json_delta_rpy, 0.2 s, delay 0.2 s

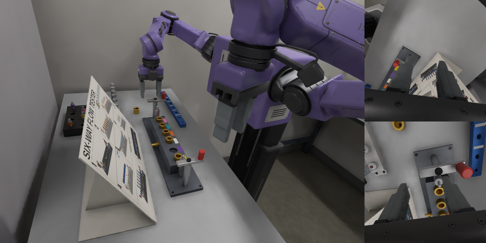R 379 -211 153, 1 1 -100, -100 8 -1, 58. L 399 331 330, 0 0 -100, 95 31 0, 41. Base. Camera 631 573 534, -40 -75 -53, -90 42 10

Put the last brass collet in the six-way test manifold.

{"right": {"position": {"x": 7.6, "y": -26.6, "z": -34.7}}}
